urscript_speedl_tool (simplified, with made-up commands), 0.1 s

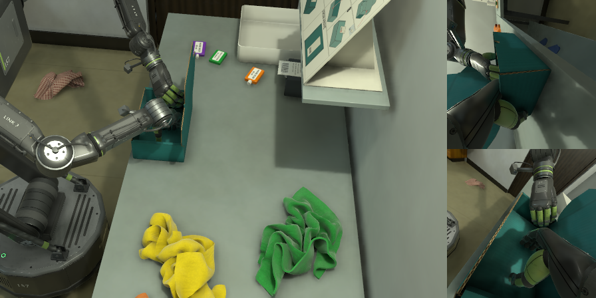R -138 1205 1152, 0 100 -2, 13 2 99, 67, tips 15 6 124, 21 88 125, 4 88 125, -13 89 121, -26 87 110. L -95 1199 1304, 73 68 -4, 6 -1 100, 5, tips 14 -36 123, 20 -56 124, 4 -56 125, -13 -56 121, -28 -57 109. Base. Camera 2028, 3 74 68, 100 -4 0

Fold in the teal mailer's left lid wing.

right: speedl(in_tool([-0.007, -0.003, 0.001, 0.00, 0.00, 0.00]), a=5)
right: rq_move(76)
right: set_thumb([0.000, 0.000, 0.000])
right: set_index([0.000, 0.000, 0.000])
right: set_middle([0.000, 0.000, 0.000])
right: set_ring([0.000, 0.000, 0.000])
right: set_little([0.000, 0.000, 0.000])
left: speedl(in_tool([0.000, 0.000, 0.000, 0.00, 0.00, 0.00]), a=5)
left: rq_move(255)
left: set_thumb([0.000, 0.000, 0.000])
left: set_index([0.000, 0.000, 0.000])
left: set_middle([0.000, 0.000, 0.000])
left: set_ring([0.000, 0.000, 0.000])
left: set_little([0.000, 0.000, 0.000])
set_base([0.000, 0.000, 0.00])
